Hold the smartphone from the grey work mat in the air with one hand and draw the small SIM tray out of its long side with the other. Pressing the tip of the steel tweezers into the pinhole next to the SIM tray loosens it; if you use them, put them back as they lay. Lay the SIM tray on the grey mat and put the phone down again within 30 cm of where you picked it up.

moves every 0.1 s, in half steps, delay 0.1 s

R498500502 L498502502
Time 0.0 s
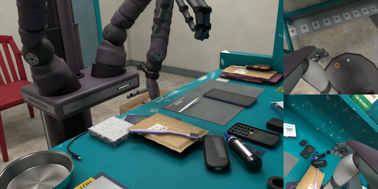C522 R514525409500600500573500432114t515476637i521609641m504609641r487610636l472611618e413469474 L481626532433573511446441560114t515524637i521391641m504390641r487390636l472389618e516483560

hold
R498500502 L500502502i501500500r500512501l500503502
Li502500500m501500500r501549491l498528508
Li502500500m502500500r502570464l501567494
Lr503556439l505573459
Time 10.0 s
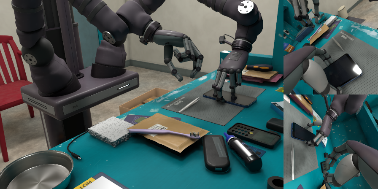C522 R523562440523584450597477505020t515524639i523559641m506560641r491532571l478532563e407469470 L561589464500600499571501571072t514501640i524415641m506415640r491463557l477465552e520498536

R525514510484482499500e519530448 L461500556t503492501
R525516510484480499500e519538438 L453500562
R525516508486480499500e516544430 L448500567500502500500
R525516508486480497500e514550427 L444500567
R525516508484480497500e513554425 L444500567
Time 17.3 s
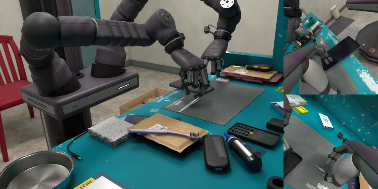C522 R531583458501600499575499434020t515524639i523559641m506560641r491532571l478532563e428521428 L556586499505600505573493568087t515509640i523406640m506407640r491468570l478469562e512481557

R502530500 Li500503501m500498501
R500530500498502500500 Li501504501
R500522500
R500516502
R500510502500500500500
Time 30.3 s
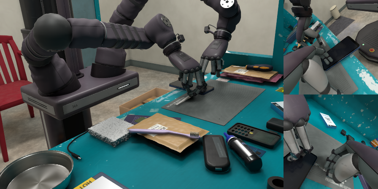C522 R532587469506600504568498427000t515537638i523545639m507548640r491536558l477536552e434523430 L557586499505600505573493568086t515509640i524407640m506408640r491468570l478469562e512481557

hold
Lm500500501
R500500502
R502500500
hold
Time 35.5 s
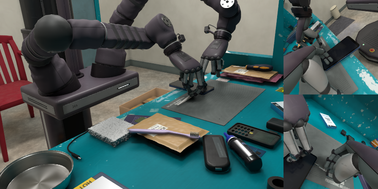C522 R532587469506600504568498427000t515537638i523545639m507548640r491536558l477536552e434524430 L557586499505600505573493568087t515509640i524407641m506407640r491468570l478469562e512481557

R503500506
hold
R503500506
hold
R503500506
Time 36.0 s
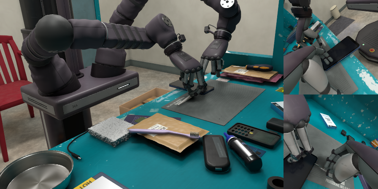C522 R533587469506600504568498427000t515537638i523545639m507548640r491536558l477536552e434524430 L557586499505600505573493568086t515509640i524407641m506408640r491468570l478469562e512481557

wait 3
Lm500497501
hold
hold
R498498500
R496498498
R493500495
R491500487498500500500
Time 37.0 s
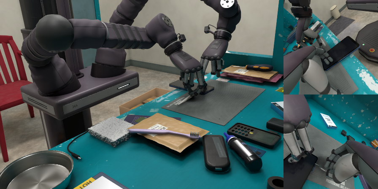C522 R533587470506600504568498427000t515537638i523545639m507548640r491536558l477536552e435523430 L557586499505600505573493568087t515509640i524407641m506407641r491468570l478469562e512481557

R489498469496502502500
R491494449493502507500
R498496438493502509500 Li501500500
R505502439493502509500e493506495 Li501500500
R504508459 Li501500500
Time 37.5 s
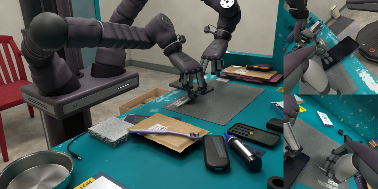C522 R531586462504600501568498426000t515537638i523545639m507548640r491536558l477536552e431522429 L557586499505600505573493568087t515509640i524407641m506407641r491468570l478469562e512481557

R504510480 Li500500501
R502510496
R500508502
R500506502
Ri499497498m499494496
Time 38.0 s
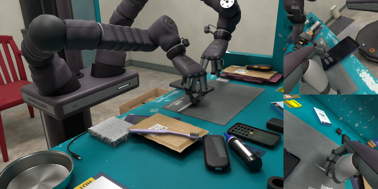C522 R532588457501600499567498426000t515537638i523545639m507548640r491536558l477536552e431523429 L557586499505600504573493568087t515509640i524407641m506407641r491468570l478469562e512481557

Rt501506498i499501499m499498498r500499502l500499502 Li499500500
Rt501496500i500508501m500505500r500498506l500498505 Lm499497500
Rt501488502i501512502m500510501r500495509l501496508
Rt500486502i501510502m500511501r500497509l501497507
Rt500488502m500506501r500499506l500499505 Lm500497501
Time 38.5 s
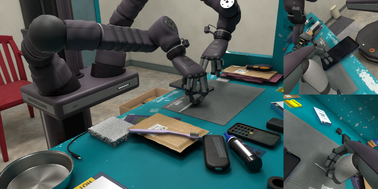C522 R532588457501600499567498426005t515533638i523553640m506553640r491533564l478533557e431523429 L557586499505600505573493568087t515509640i523407640m506407640r491468570l478469562e512481557

Ri500502500m500502500
Rt500499500 Li500500501
R498500502t500502500 Lm501497501
Rt500503499
hold
Li500501500
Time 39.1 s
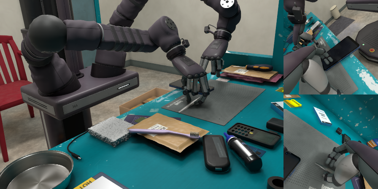C522 R532588457501600499567498426019t515525639i524559641m506559640r491532570l478532562e431523429 L557586499505600505573493568087t515509640i524407641m506407640r491468570l478469562e512481557

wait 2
R500488502 L498496504
R500476502500498498500 L498486504
R498462500499486492500 L498484504
R494454499501474484500 L496486500
R489444493500464478500 L488490499500500500500i500499500m500502500
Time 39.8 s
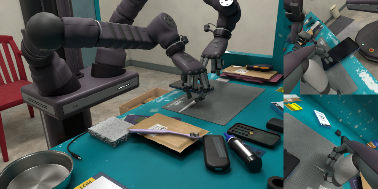C522 R532584457503600499570497429019t515525639i524559641m506559640r491532570l478532562e430522429 L557584499506600506573492568088t515509640i524408641m507404641r491468570l478469562e512480558

R487434485500460476500e415500467 L478492498498500502500m500503499
R484428479500460474500e409506468 L463492495496500504500
R484426475500460474500e407510470 L455494494
R481426472502460474500e407512474 L449494493496498504500
R481428468502458474500 L445496491
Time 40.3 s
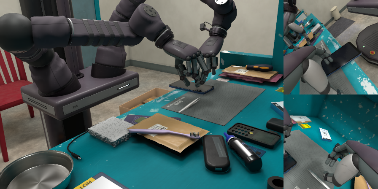C522 R530571453521598502585483451019t515525639i524559641m506559640r491532570l478532562e412521423 L551582498504600504573494568086t515509640i524407641m507407640r491468570l478469562e509478559

R481430466502458476500 L445500491496498504500
R481432464500460476500 L447502491
R483438465500460476500 L451504494496500504500
R483448469500460474500 L457504496496500504500
R486458475502464476500 L468508497
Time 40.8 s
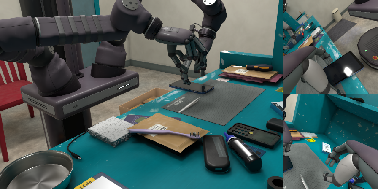C522 R527556446536593511592467478019t515525639i524559641m506559640r491532570l478532562e394522420 L540583496502600502572497569086t515509640i524407641m507407640r491468570l478469562e506475562

R490468481500472480500 L478510498496500502500
R495480488501482488500 L486508499
hold
hold
hold
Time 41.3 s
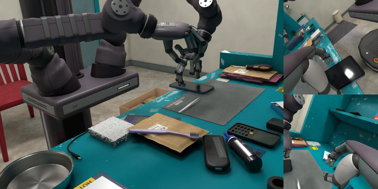C522 R526551443543588518590457492019t515525639i524559641m506559640r491532570l478532562e386524419 L536584495500600501572499569086t515509640i524407641m507407640r491468570l478469562e505475562

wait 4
R499502506
hold
hold
hold
R500500502
Rt500495502i500507502m500496497
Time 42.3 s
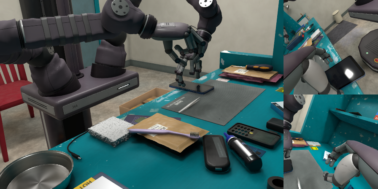C522 R526551443543588518590457492019t515525639i524559641m506559640r491532570l478532562e386524419 L536584495500600501572499569086t515509640i524407641m507407640r491468570l478469562e505475562

Rt499480504i498524504m499483483
Rt500467502i495538502m499479464
Rt501464498i496539498m500483453
Rt501471494i494525496m501494463
Rt500484495m501498483
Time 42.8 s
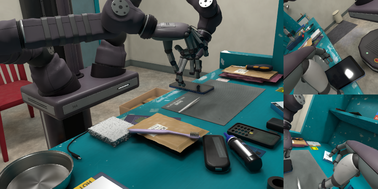C522 R526551443543588518590457492061t515491642i520599644m505536601r491532570l478532562e386524419 L536584495500600501572499569086t515509640i524407641m507407640r491468570l478469562e505475562

Ri497503499m501500493
Rm500500496
hold
Rm500500499
hold
hold
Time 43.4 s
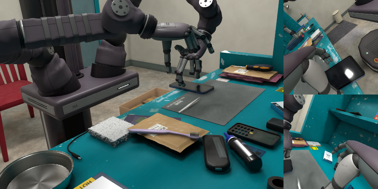C522 R526551443543588518590457492082t515475637i515610641m506535580r491532570l478532562e386524419 L536584495500600501572499569086t515509640i524407641m507407640r491468570l478469562e505475562

Rt500509503i500495500 L500512502498500502500
Rt500512503 L502522502496498502500t500496500i500503500m500503500r500500499l500500499
Ri500496500 L502530502t500498500m500502500r500500501l500500501
Rt500505500i500496500 L500528502t500497500m500502500r500500499l500499500
Rt500503500i500496500 L500522502t500501500r500500501l500500501
Rt500503500i500496500 L500518502t500501500
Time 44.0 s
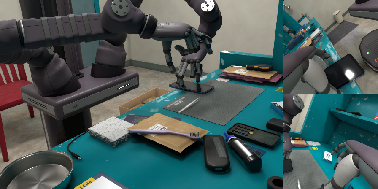C522 R526551443543588518590457492066t515488640i515604641m507535580r491532570l478532562e386524419 L536588495499600499572501570081t515506640i524410641m507409640r491468570l478468563e507476561

Rt500504500i500496500
Ri500495500
Rt500503500i500495500 Lt499499500
Rt500503500i500495500
Ri500495500
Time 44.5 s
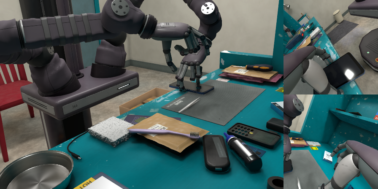C522 R526551443543588518590457492056t515494640i516595641m507535580r491532570l478532562e386524419 L536589494500600499572501570082t515507640i524410641m507410640r491468570l478469563e508477561

Rt500502500i500495500 Li500499500
Rt500504500i500495500
Rt500504499i500495500
Rt500504497i500495499 Lt499498499
Rt500504495i500495496
Rt500504493i500494492 Lt499498500
Ri499496492
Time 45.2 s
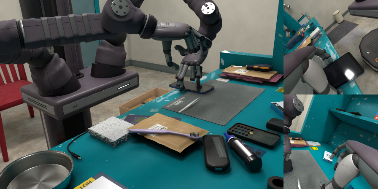C522 R526551443543588518590457492041t515502636i516582638m507535580r491532570l478532562e386524419 L536590495499600499572501570081t515506639i524410640m507410640r491468570l478469563e508477561

Rt499504493i499496492
Rt500507490i500495493
R500498502t500506491i500495492 Lt499500500
Ri500495495
Rt500505499i500496498
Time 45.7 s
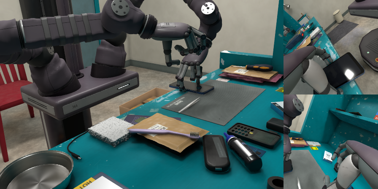C522 R526551443543588518590457492028t515511622i515574624m507535580r491532570l478532562e386524419 L536590495500600499572501570081t515506639i524410640m507410640r491468570l478469563e508477561

Rt500505500i500495500 Li500500501
Rt500505500i500495500 Lm499499501
Rt500504500i500495500
Ri501495500
Ri501495500 L498506502t500501501m501500500
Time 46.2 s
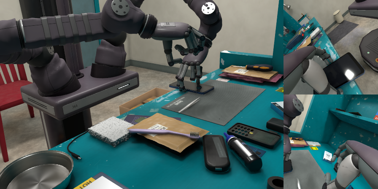C522 R526551443543588518590457492018t515518622i515566623m507535580r491532570l478532562e386524419 L536589495499600499572501570081t515506639i524410641m506409641r491468570l478469563e508477561

Rt500502500i500495500
Ri500495500 Li500500499
Rt501504500i501495500 L500508504t500501500m500501500
Rt501504500i501495500 Lt500491500i500510500m500511500
Rt501504500i501495500 L500508504500500500500i500505500
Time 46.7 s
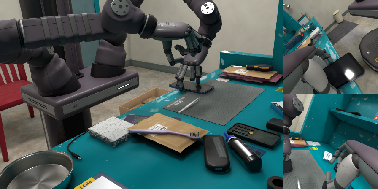C522 R526551443543588518590457492010t516522622i516558623m507535580r491532570l478532562e386524419 L536589494500600499572501570081t515507640i524411640m507410641r491468570l478469563e508477560

Rt500503500i500495500 Lt500490500i500505500m500505500
Rt500503500i500496500 Lt500498500r500500499l500500499
Rt500504500 Lt500490501i499506500m499505499r500500497l500499497
Rt500504499 Lt501482501i499510499m499509498r500500496
Rt500504499 Lt501480501i499510499m499510498r500500496l500499497
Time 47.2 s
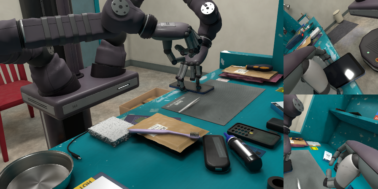C522 R526551443543588518590457492001t516528622i517553623m507535579r491532570l478532562e386524419 L536589494500600499572501570073t515504640i524416641m506416640r491468568l478468561e508477560

Rt501504500 Lt501478500i499511499m500510498r500499496l500499497
Rt500499500i500498499 Lm500510498r500499496l500499497
Rt500502499i501494497m500500498r500500498l500500499 Lr500499497l500499497
Rt500501499i501497498m500501500r501500500l500499500 Lr500499497l500499497
Rt501505498i501495497m500501498r500501498l500500498
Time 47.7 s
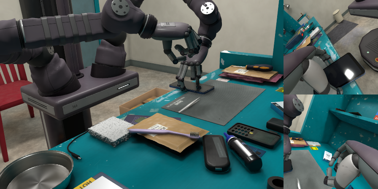C522 R526551443543588518590457492000t517531621i517549622m507534578r491532569l478532562e386524419 L536589494500600500572500570071t515503640i523417640m506417640r491466562l477466556e508477560

Rt500501500i500501500m500500501r500500501l500500501 Lr500499497l500499497
Rt500500501i499503502m500500502
Lt500479500r500499498
hold
Lr500498499
hold
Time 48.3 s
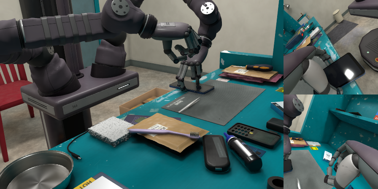C522 R526551443543588518590457492000t517533621i517551623m507535580r491532570l478531563e386524419 L536589494500600500572500570071t515503640i523417640m506417640r491464558l477465552e508477560

L500506504
L500500504
L500492504
L498484504
L498478504
L498480502
R498500504
L500494502
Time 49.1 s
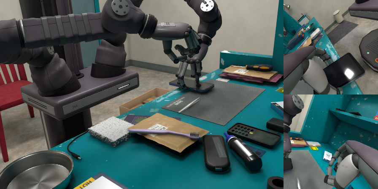C522 R526551443543588518590457492000t517533621i517551623m507535580r491532570l478531563e386524419 L536587495500600500572501570071t515503640i523417641m506417640r491463558l477465552e507476562

hold
hold
hold
L500496502498500502500
L502486502491500509500
R500500504500498498500 L506470499482498518500
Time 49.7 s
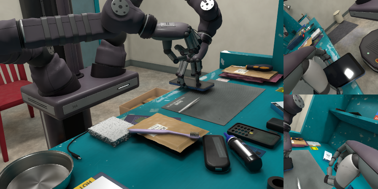C522 R526551443543588518590457492000t517533621i517551623m507535580r491532570l478531563e386524419 L536586495499600499572501570071t515503640i523417641m506417640r491463558l477465552e506476562

R503496506499486492500e505524493 L509454489472496527500
R507494509499474484500 L510444479468496529500
R511492515500464476500 L511442467468496529500
R516492521500460474500 L512444459468496529500
R520496526499458472500 L514448455469496531500
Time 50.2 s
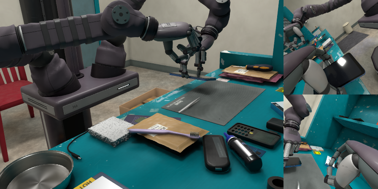C522 R527550444548584524586449505000t517533621i517551623m507535580r491532570l478531563e386529418 L537576489482596480568527569071t515503640i523417641m506417640r491463558l477465552e510478565

R523500528499458472500 L514454453469496531500
R523506528499456472500 L514460457469496531500
R522508526499456472500 L513468461468496529500
R522512526499456472500 L511476469472496525500
R522516524499458472500 L508482477476496520500
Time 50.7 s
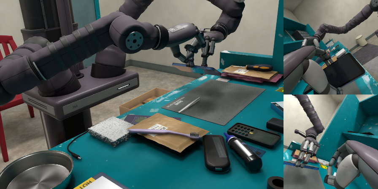C522 R532550450554574540569434529000t517533621i517551623m507535580r491532570l478531563e396552415 L539567479463584459557555561071t515503640i523417641m506417640r491463558l477465552e518485564

R520518522499458472500e587608532 L505490488485496513500
R516518519498460474500e586590537
R513516515498464476500e577566535 L500498500
R509512511498470480500
R505508508499480488500
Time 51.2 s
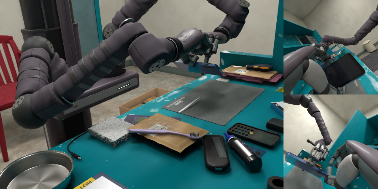C522 R536553454554564555544423546000t517533621i517551623m507535580r491532570l478531563e412574421 L539565476457577452551564557071t515503640i523417641m506417640r491463558l477465552e522489563

hold
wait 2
R500498502500500500500
hold
R507506509
R516518521500500502500
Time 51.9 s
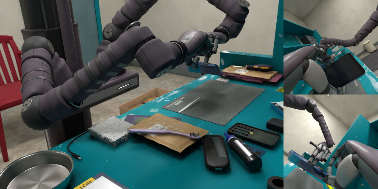C522 R537553455552562558538422549000t517533621i517551623m507535580r491532570l478531563e417576423 L539565476457577452551564557071t515503640i523417641m506417640r491463558l477465552e522488563

R527528530
R531534535
R527530532498502502500
R518520520
hold
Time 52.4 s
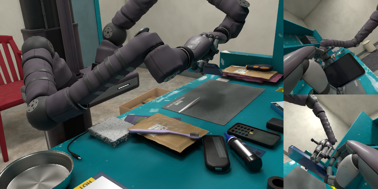C522 R542559460552563558539422549000t517533621i517551623m507535580r491532570l478531563e420577425 L539565475458577452551564557071t515503640i523417641m506417640r491463558l477465552e522488563

hold
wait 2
R501502508500500498500
R503506512
R505508514
R505508512
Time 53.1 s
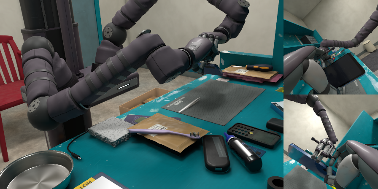C522 R543560462552563558539422549000t517533621i517551623m507535580r491532570l478531563e420578425 L539565476458577452551564557071t515503640i523417641m506417640r491463558l477465552e522488563

hold
R503502506
hold
hold
hold
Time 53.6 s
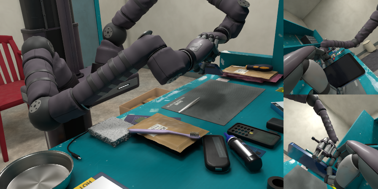C522 R544561463552563558539422549000t517533621i517551623m507535580r491532570l478531563e421578425 L539565476458577452551564557071t515503640i523417641m506417640r491463558l477465552e522488563

R500502504t500499501
Rt501504500i501495500
Lt499479500m500509499l499499499
Ri499500500
Rt500501499i500498498m500500499l500500499
Rt500502498i501496497m500500497r500500498l500501498
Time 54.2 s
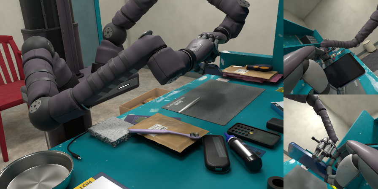C522 R544561463552563558539422549000t517535622i517550624m507535580r491532570l478531563e421578425 L539565476458577452551564558071t515504640i523418641m506418641r491463558l477464552e522488563

Rm500500496r500500496l500500497
Rm500500496l500500497
Rm500500496r500501497l500501497
Rr500501498
Rr500501498l500501498
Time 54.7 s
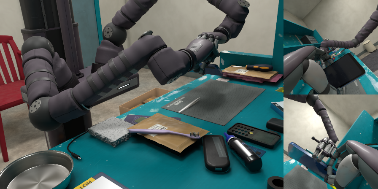C522 R544561463552563558539422549000t517535620i518548622m507535574r491533565l478533558e421578425 L539565476458577452551564558071t515504640i523418641m506418641r491463558l476464552e522488564

Rm500500499
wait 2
R498500502
R498498500e509506505
R496496500
R496494498
R496492498t500503500
R494492497
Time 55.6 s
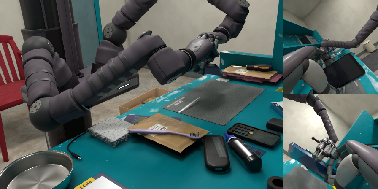C522 R544561462552563558539422549000t517535620i518548622m507535573r491533564l478533557e421579425 L539565476457577452551564557071t513503640i523418641m506417641r491463558l476464552e522488563

R494492497
R493490495i500497499
R493490495 Lt503479500m500510498
R493490495
R491490493t501505497i501496498 L500500504500500500500t506480500m500511498
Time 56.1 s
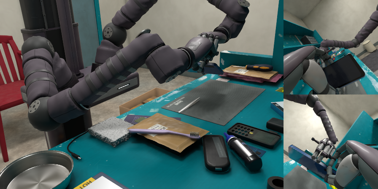C522 R543559461552563558539422549000t517535622i518547623m507535572r491533564l478533557e420578425 L539565475457577452551564557071t510502640i524417641m507416641r491463558l476464552e522488563

R491490495i501496498m500501499r500501499l500500499 L500500504
R491492495t501505498i501495497m500501498r500501498l500501498
R491490495m500501497r500501497
R491488493t500506498i501494497m500501497l500501498
R489486491i501494497m500501497r499501498
